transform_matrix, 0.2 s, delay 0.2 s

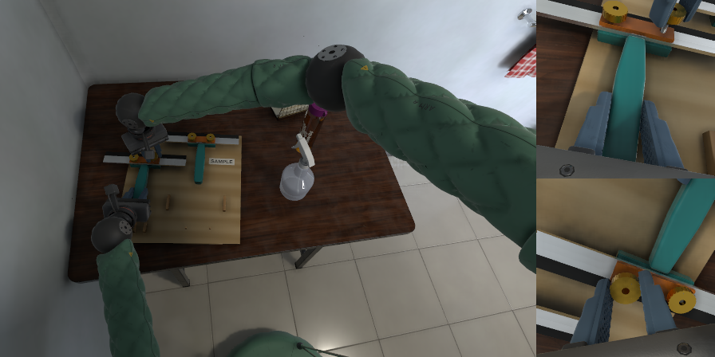R 873 6 63, 0 0 -100, -5 100 0, 26. L 795 91 29, 69 -43 -58, -53 -85 0, 28. Base. Camera 307 61 906, 34 -34 -88, -53 -84 12
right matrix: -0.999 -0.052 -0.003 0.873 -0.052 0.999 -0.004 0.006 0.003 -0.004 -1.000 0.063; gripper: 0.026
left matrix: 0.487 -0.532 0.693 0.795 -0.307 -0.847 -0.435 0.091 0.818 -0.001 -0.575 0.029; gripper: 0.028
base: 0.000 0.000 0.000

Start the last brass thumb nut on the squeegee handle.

right matrix: -0.998 0.057 -0.001 0.873 0.057 0.998 0.004 0.006 0.001 0.003 -1.000 0.051; gripper: 0.001
left matrix: 0.485 -0.532 0.694 0.795 -0.306 -0.847 -0.436 0.092 0.819 -0.001 -0.573 0.029; gripper: 0.000
